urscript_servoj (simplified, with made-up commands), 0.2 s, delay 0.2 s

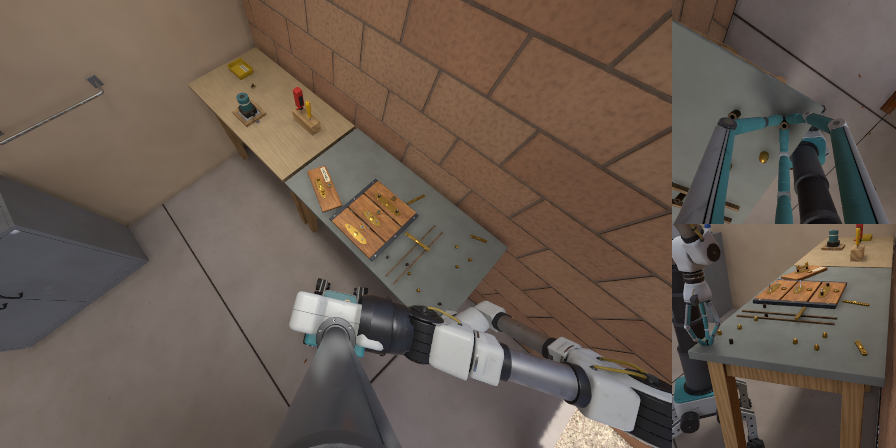R joints 19 112 -84 131 -125 30 77, 85 -443 13, 0 0 -100, -81 58 0, 8, tips 0 -9 199, 8 5 199, -11 7 199. Torso joints 464. Base. Camera 29 0 1124, 35 8 -93, 21 -98 -1
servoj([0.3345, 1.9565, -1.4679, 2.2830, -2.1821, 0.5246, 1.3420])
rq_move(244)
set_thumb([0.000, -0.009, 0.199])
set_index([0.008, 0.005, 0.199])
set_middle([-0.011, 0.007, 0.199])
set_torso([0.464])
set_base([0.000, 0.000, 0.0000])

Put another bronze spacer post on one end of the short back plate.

servoj([0.3395, 1.9589, -1.4530, 2.2967, -2.1708, 0.5438, 1.3423])
rq_move(255)
set_thumb([0.000, 0.001, 0.196])
set_index([-0.004, -0.002, 0.194])
set_middle([0.002, -0.001, 0.193])
